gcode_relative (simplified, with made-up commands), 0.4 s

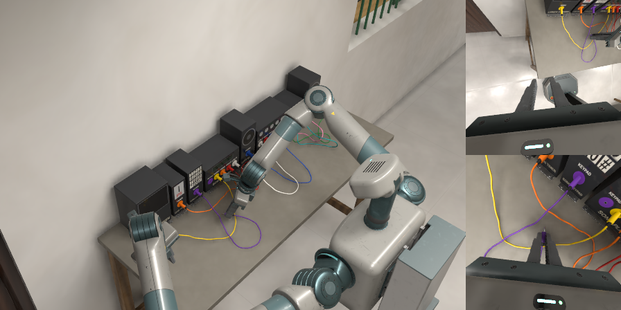R 605 20 16, 28 19 -94, 55 -84 0, 10. L 440 473 310, 10 -25 -96, 0 -97 25, 34. Base. Camera -278 1000 1580, 48 -54 -69, -73 -68 2

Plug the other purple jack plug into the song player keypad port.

T1 G91 G1 X6.7 Y-3.6 Z47.7 A-0.1 B0.2 C-5.1 S0.2
